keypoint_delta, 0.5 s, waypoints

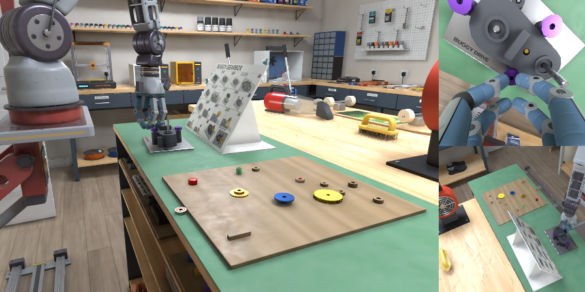R -223 209 1010, -3 100 -8, 84 -2 -54, 7, tips 18 -10 148, 18 12 148, -18 8 147, -18 -8 147. Base. Camera 289, 0 27 96, 100 0 0

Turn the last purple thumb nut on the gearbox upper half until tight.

R500503509509499519461499508t501521489i500471484m500473484r500526485 B500500500
